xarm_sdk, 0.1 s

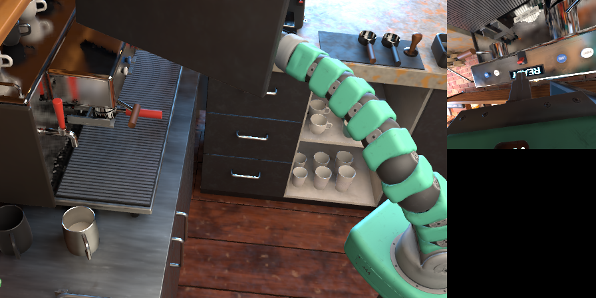R 220 -864 318, 43 -83 -37, 89 46 0, 0. Camera 939 125 1128, -50 -49 -71, -75 65 8
arm.set_servo_cartesian([220.1, -863.9, 317.9, 179.4, 68.4, 116.6])
arm.set_gripper_position(0)

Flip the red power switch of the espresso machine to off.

arm.set_servo_cartesian([220.8, -863.9, 317.3, 179.2, 68.9, 116.1])
